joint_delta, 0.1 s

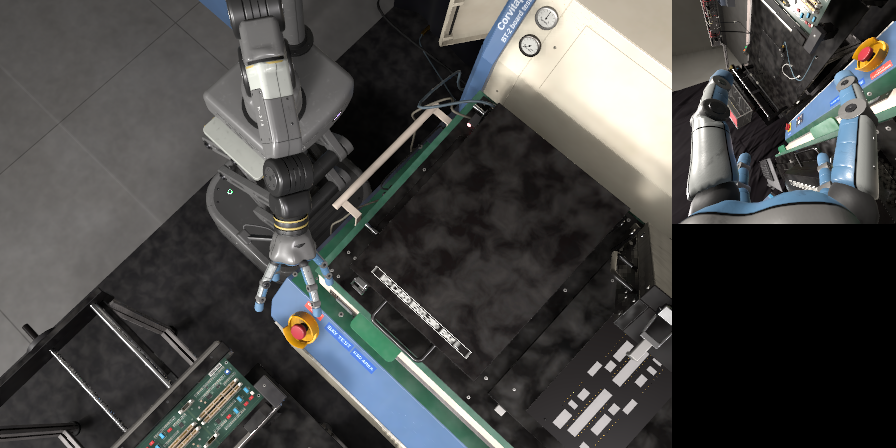R joints 35 3 115 -26 17 -91, 389 -292 504, 53 -52 -67, 34 85 -40, 126, tips 0 -73 123, 72 0 123, 0 72 123, -72 0 123. Torso joints 209. Camera 583 -391 1658, -19 20 -96, 73 69 0

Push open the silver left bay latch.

R535504574469341527500t500500500i500500500m500500500r500500500
